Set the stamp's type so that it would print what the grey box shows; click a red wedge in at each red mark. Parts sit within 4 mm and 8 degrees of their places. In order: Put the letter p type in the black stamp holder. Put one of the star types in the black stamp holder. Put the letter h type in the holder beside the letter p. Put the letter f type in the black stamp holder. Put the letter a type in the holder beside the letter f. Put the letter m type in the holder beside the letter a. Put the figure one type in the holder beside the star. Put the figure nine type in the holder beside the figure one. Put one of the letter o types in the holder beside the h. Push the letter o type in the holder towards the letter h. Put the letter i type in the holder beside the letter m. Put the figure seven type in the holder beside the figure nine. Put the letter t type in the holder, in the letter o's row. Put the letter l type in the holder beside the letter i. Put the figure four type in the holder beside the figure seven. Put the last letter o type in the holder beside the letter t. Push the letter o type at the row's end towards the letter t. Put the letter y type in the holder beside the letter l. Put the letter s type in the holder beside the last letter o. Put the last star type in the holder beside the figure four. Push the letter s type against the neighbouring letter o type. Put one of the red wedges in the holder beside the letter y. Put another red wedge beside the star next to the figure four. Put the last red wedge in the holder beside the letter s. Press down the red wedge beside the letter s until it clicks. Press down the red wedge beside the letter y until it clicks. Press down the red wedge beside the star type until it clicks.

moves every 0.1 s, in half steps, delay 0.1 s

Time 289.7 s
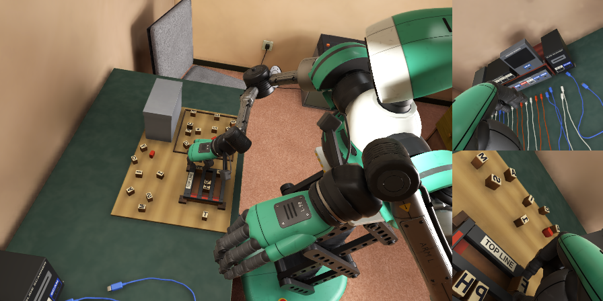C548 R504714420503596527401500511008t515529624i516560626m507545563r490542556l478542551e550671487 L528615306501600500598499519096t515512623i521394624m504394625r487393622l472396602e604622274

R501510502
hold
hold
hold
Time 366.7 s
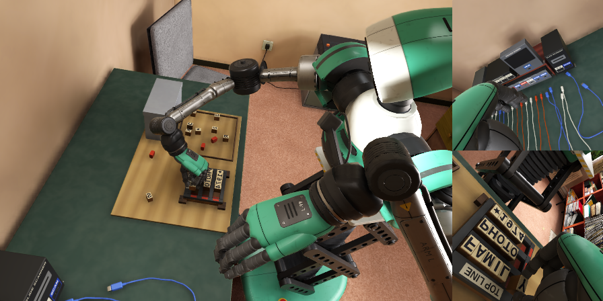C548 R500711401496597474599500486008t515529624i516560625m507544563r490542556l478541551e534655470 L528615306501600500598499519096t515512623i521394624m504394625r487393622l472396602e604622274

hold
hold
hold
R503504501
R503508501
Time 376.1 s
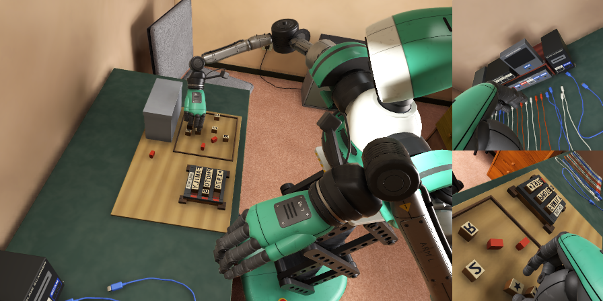C548 R501715471500600501510500400014t514526624i515568626m506543574r490541566l479539560e570642519 L528615306501600500598499519096t515512623i521394624m504394625r487393622l472396602e605622274

R500510500500500500500t500502500i500496499
R500520500t501503500i501494499r500500499
R500522500t501507499i501490498m500501498r500500498l500500498
R500518500t501500500i500499500m500501500r500499500l501500500
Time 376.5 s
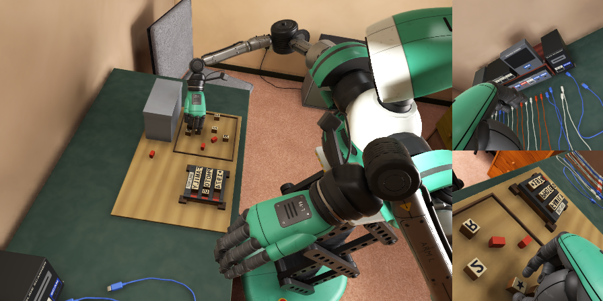C548 R501717471500600501510501400010t515528624i515564625m506543574r490541566l479539560e569643518 L528615306501600500598499519096t515512623i521394624m504394625r487393622l472396602e605622274

Rt500504499i500497499r499500500
R502504499t499498501i499504501r500500501l500500501
Rt500499501
hold
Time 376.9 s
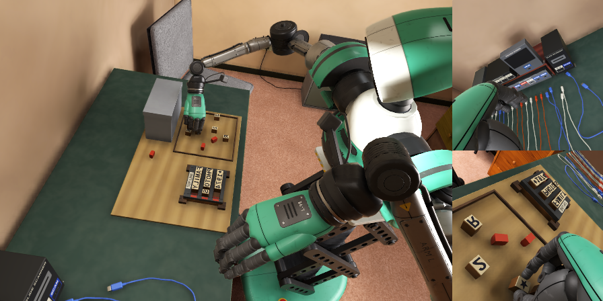C548 R501719471500600501510501400006t515531624i516561625m507544574r490540566l479539559e569644518 L528615306501600500598499519096t515512623i521394624m504394625r487393622l472396602e605622274

Rt500502500i500498500
Rt500506500i501495500
R500500500t500506500
Rt500505500i501495500
R501496497t500502499i500498499
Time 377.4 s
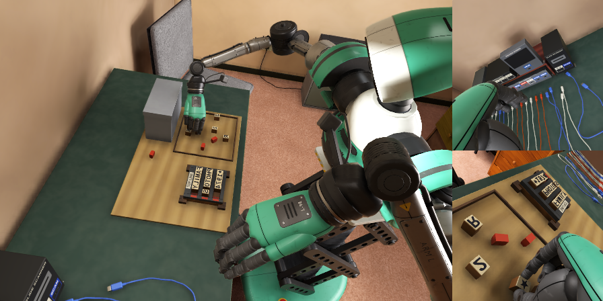C548 R501719471500600501510501400004t515533625i516561626m507544574r490540566l478539559e569644518 L528615306501600500598499519096t515512623i521394624m504394625r487393622l472396602e605622274

R510488484500502500500t501506498i501493498m500500499r500500499l500500499
R521478462500506500500t501511496i501490496m500500497r500500497l501500497
R541466427500510500500t501512496i502489496
R559458397500514500500t501512496i502489496m500500497r500500497
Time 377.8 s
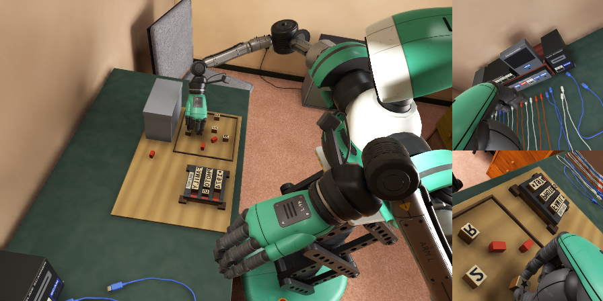C548 R503717467500600501508501400003t515534624i516560625m507544573r490540565l479539558e570642519 L527615307501600500598499519096t515512623i521394624m504394625r487393622l472396602e605622274

R570470375500516500500m500500497r500500497l501500498
R571492373500516500500m500500497l501500498
R560518394497514499500t501511497m500500497r499500497l500500498
R543532426497512499500m500500497r499500497l500500498
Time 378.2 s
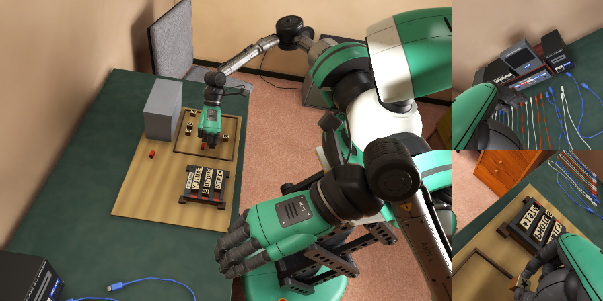C548 R516712444500600502497502400002t515534624i516559625m507544569r491540561l479539555e573640520 L528615306501600500598499519096t515512623i521394624m504394625r487393622l472396602e605622274

R523532461
R509524486m500500497r500501497l500501498
R504514498
hold
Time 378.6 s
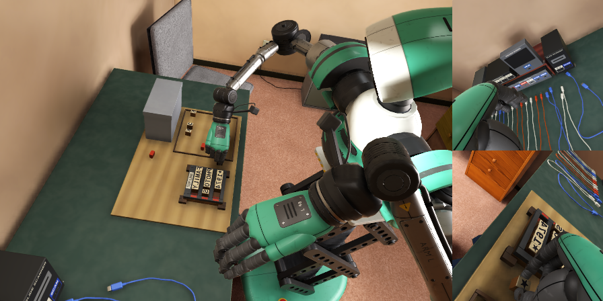C548 R522718434500600501492501400002t515534624i516559625m507544566r490540558l479540553e571644519 L527615306501600500598499519096t515512623i521394624m504394625r487393622l472396602e605622274

Rm500501498r500501499l500501499
hold
hold
R500502500500506500500r500501499l500501499
R499506498500512500500
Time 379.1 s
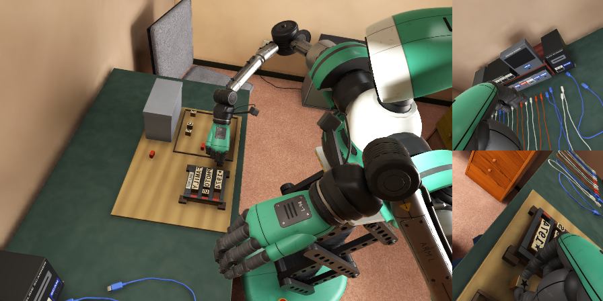C548 R522718434500600501492501400003t515534624i516559625m507545563r490542557l478541552e571644519 L528615306501600500598499519096t515512623i521394624m504394625r487393622l472396602e605622274

R500504500500510500500
hold
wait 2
R500502500t501506498i501494498
Rt500499500i500499500
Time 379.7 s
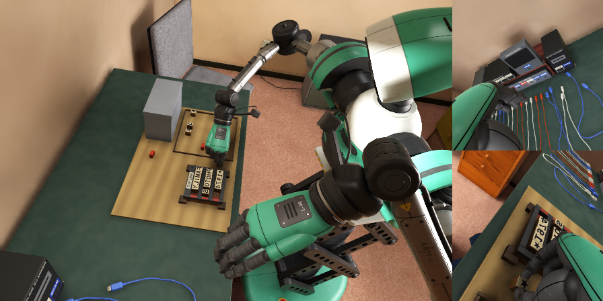C548 R522719434500600501486501401003t515534624i516559625m507545563r490542556l478542551e572644519 L528615306501600500598499519096t515512623i521394624m504394625r487393622l472396602e605622274

Ri500501500
R500498500t500499500i500502500
R500494500t500498500i500502500
R500488500500502500500t500497500i500503500
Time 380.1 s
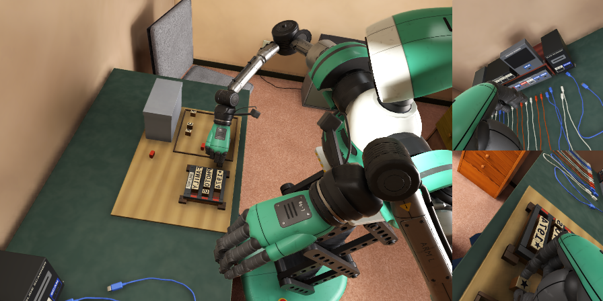C548 R522719434500600501486501401006t515532624i516561625m507545563r490542556l478542551e572644519 L528615306501600500598499519096t515512623i521394624m504394625r487393622l472396602e605622274

R500484500499512498500t500491500i499508500m500498503r500500503l500499503
R500484500500526496500t500490500i499510500m500499504r500499504
R498484501498550492500m500500506r500498508l501498506
R498486501496570488500m500500506l500499503
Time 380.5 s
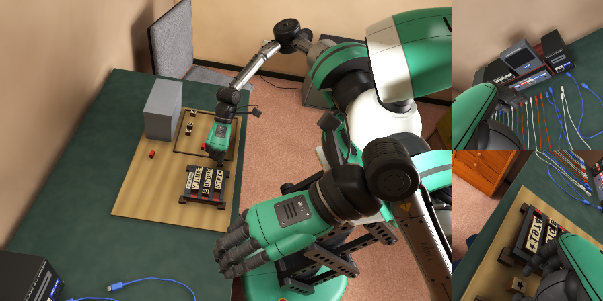C548 R522717434502600500478501403016t515525624i516568625m507544565r490542558l478541553e573642520 L528615306501600500598499519096t515512623i521394624m504394625r487393622l472396602e605622274

R501490502492580489500m499500506
R501496502490582489500m499499505r500500502l500500502
R499498503488582490500r500500502
R499500503488584490500m500500502
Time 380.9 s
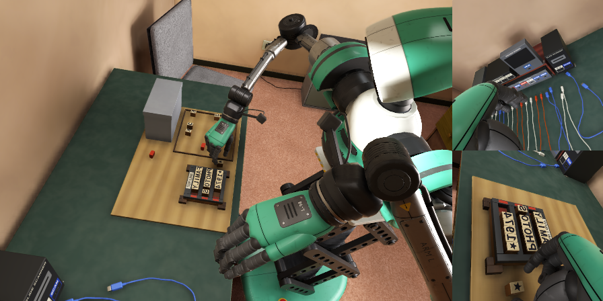C548 R522715434508599493431501428022t515521624i515572625m506544572r490540564l478540556e577639522 L528615306501600500598499519096t515512623i521394624m504394625r487393622l472396602e605622274

R502500504487586493500l501499502
R501500502487586496500l500500501
R501498502486576498500l500500501
R501498502489556501500l500500501e485516492
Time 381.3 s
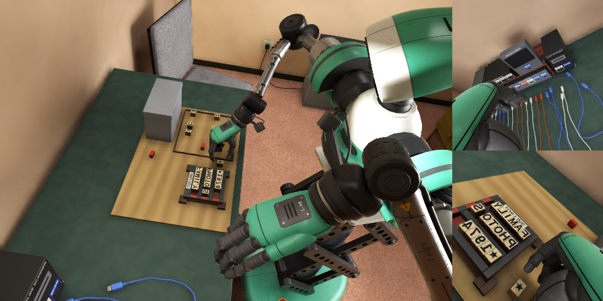C548 R522715434505598480402501479022t515521624i515573625m506544574r490540566l479539559e578640522 L528615306501600500598499519096t515512623i521394624m504394625r487393622l472396602e605622274

R501500502494534501500
R498500501497516499500
hold
hold
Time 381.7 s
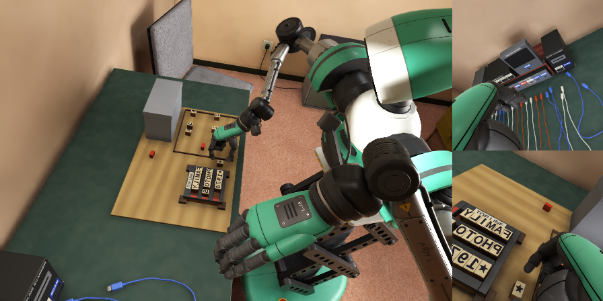C548 R522715434498597474400500508022t515521624i515573625m506544574r490540566l478539560e576642521 L528615306501600500598499519096t515512623i521394624m504394625r487393622l472396602e604622274

hold
R502510499t500505500i499496500
R502520499500498500500
R503524501t500505500i500495500
R501518502t500504500i500494500
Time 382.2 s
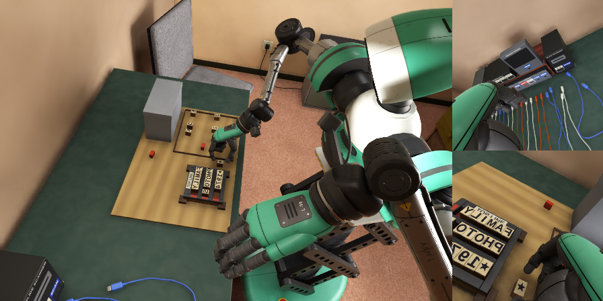C548 R522717434498597474400500507018t515524624i515570625m506544574r490540566l478539560e575643521 L528615306501600500598499519096t515512623i521394624m504394625r487393622l472396602e604622274

R500510500t500504500
R500504500t500504500i500495500
R500500500t500504500i501494500
R500496500t500504500i501494500
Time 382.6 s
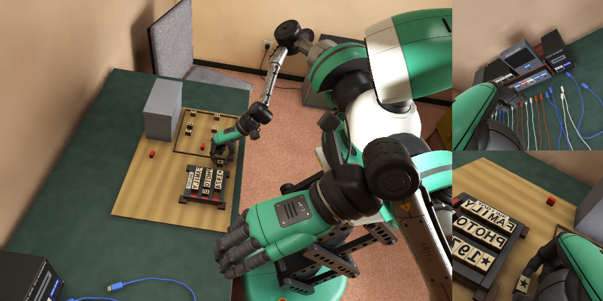C548 R522719434498597474400500507011t515528624i515565626m506544574r490540566l478539560e575644521 L528615306501600500598499519096t515512623i521394624m504394625r487393622l472396602e604622274

R499486498t500501500i500498500
R495474496t500505498i500495498m500500499r500500499l501500499
R484454481t501510497i501491497m500500497r500500497l501500497
R469438462t501512496i502489496
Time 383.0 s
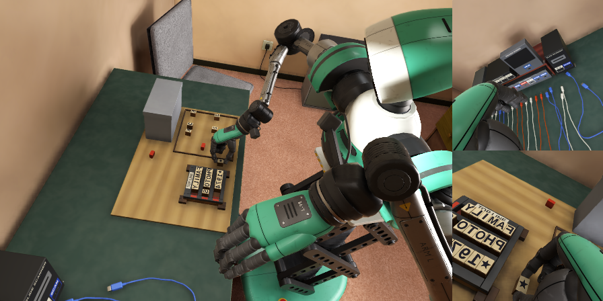C548 R522717433498597474400500507008t515529625i515562626m506544574r490540566l479539560e575644521 L528615306501600500598499519096t515512623i521394624m504394625r487393622l472396602e604622274

R461440434500502500500m500500497r500500497
R461454412502504499500t501512497i502489497m500500497r500500497l500500498
R481474399502504499500m500500497l500500498
R503490397500504500500m500500497r500500497l501500498
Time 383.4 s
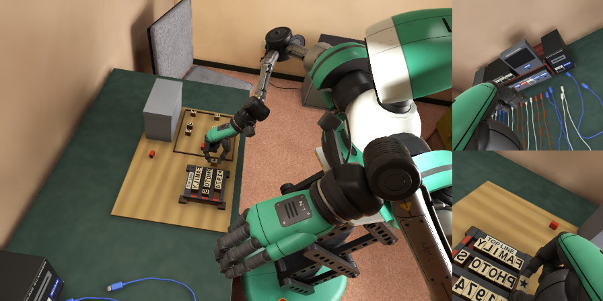C548 R515706421498597475400500509007t515531624i516562625m506544571r490540562l479539557e564651513 L528615307501600500598499519096t515512623i521394624m504394625r487393622l472396602e604622274

R523500409i501488496m500500497r500500497l501501498e443552421
R533508429499502503500e460540433
R527522457m500500497r500501497l500500498
R515534481m500500497l500500498
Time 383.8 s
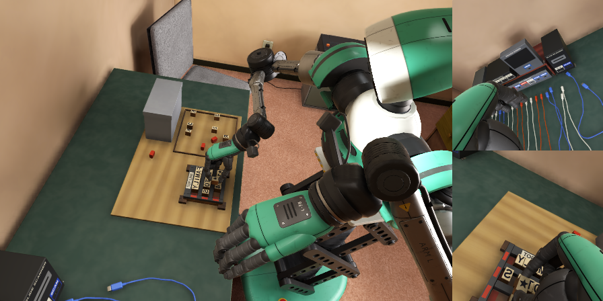C548 R518705402497597475401500511007t515531624i515562625m506544567r491540559l479540554e552662497 L527615306501600500598499519096t515512623i521394624m504394625r487393622l472396602e604622274

R504532495
R502526499m500501497r499501499l500501499
hold
hold
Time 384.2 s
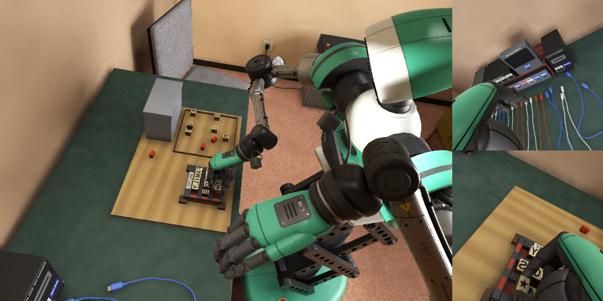C548 R519711400497597475401500511007t515531624i515561625m506545564r491541557l479540552e552666495 L528615306501600500598499519096t515512623i521394624m504394625r487393622l472396602e604622274

R500500500r500502499l500501499
hold
hold
R501504502500504500500
R499508503500506500500
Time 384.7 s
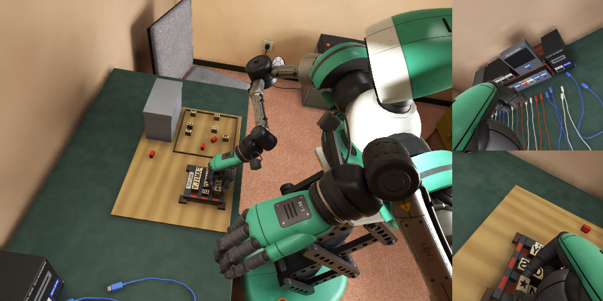C548 R519712400497597475401500511007t515531624i515561625m506545562r490543556l478542551e552666495 L528615306501600500598499519096t515512623i521394624m504394625r487393622l472396602e604622274

R499510503
R501512502502502499500
R502512504
R501510502
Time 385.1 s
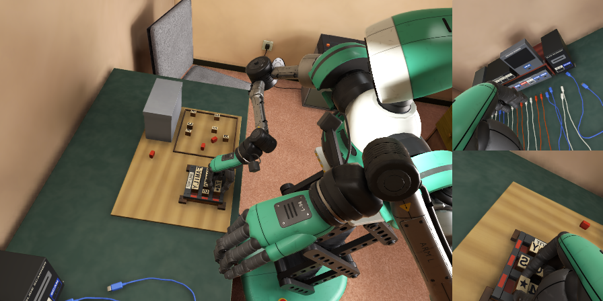C548 R519714400496597475401500513007t515531624i515561625m506545562r490543556l478542551e552667494 L528615306501600500598499519096t515512623i521394624m504394625r487393622l472396602e604622274

hold
R500502500
hold
hold
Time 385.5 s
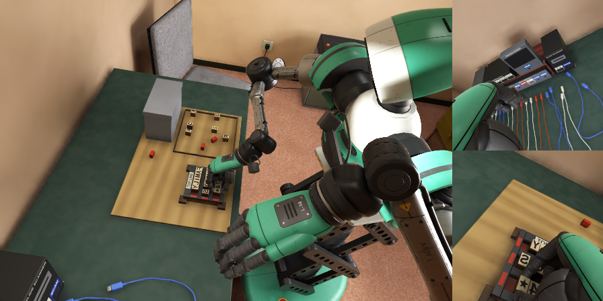C548 R519715400497597476401500514007t515531624i515562625m506545562r490543556l478542551e553668494 L528615306501600500598499519096t515512623i521394624m504394625r487393622l472396602e604622274

Rt502511497i502490497
Rt501505499i501495499
Rt500499500i500501500
hold
Rt500498500i500501500
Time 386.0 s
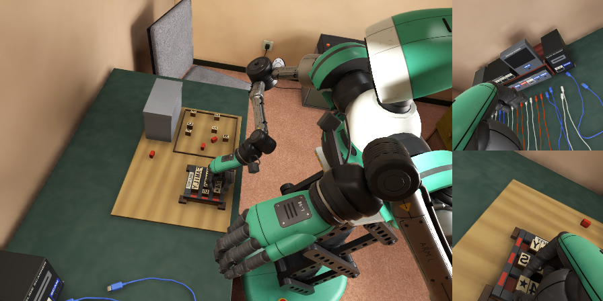C548 R519715401497597476401500514008t515530624i516562626m506545562r490543556l478542551e553668494 L528615306501600500598499519096t515512623i521394624m504394625r487393622l472396602e604622274

R500498500t500498500i500502500
R501494502t500497500i500503500
R501486502t500497500
R502482499t500498500i500503500m500500502r500499502l500499501
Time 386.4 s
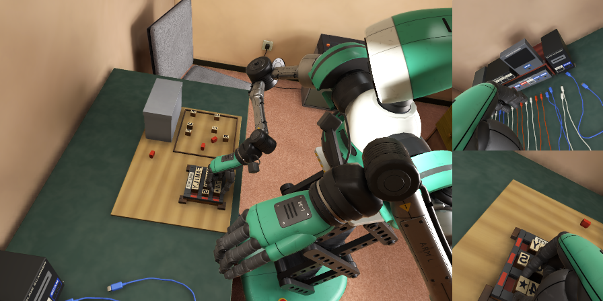C548 R519715401497597476401500514011t515528624i516564626m506545562r490543556l478542551e553667495 L528615306501600500598499519096t515512623i521394624m504394625r487393622l472396602e604622274

R501482497m500499506r500498506l501498505
R498486492r500499505l500499504
R491490469508500498500m500500505r500499503l500499503e472504458
R481494447517498498500m500499506r500500502l500500502
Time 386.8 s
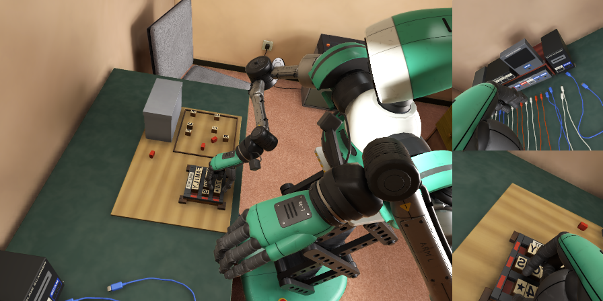C548 R520712400497597476401500514015t515526624i516568626m506544567r490541560l479540555e552667494 L528615306501600500598499519096t515512623i521394624m504394625r487393622l472396602e604622274

R457504448528496497500
R439516469532496497500r500500502l500500502
R437520497528498497500m500500502r500500502l500500502
R451518519517500498500
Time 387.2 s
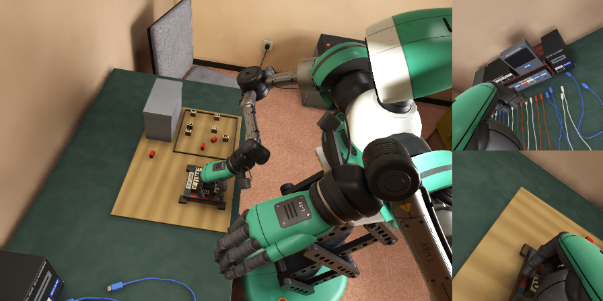C548 R511713392499600493401500512014t515526624i516568626m506543573r490541562l478540557e543668478 L528615306501600500598499519096t515512623i521394624m504394625r487393622l472396602e604622274

R474510527509500500500r500500502l500500502
R494502523
R503500519r500500502l501500501
R504500516r500499501l501499501e503492519
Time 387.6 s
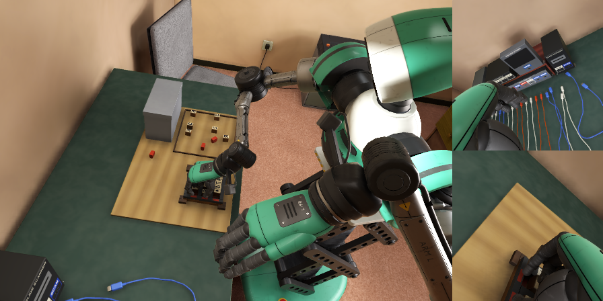C548 R505715396500600501401500511015t515526624i516568626m507543574r490541564l478540559e542667478 L527615307501600500598499519096t515512623i521394624m504394625r487393622l472396602e604622274

R501500511
R500500504
hold
hold
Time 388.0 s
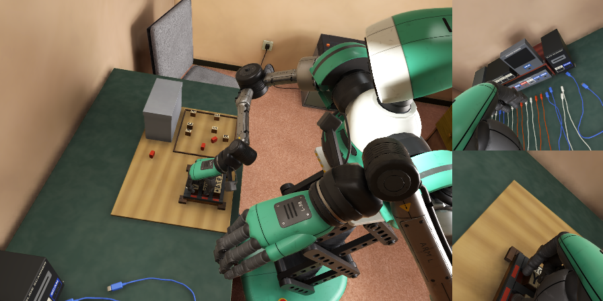C548 R505715398500600501401500511015t516526624i516568626m507543574r490540566l479539560e542666480 L528615306501600500598499519096t515512623i521394624m504394625r487393622l472396602e604622274

hold
R501498497t499495500i500504500
R499494494t499494500
R499486494
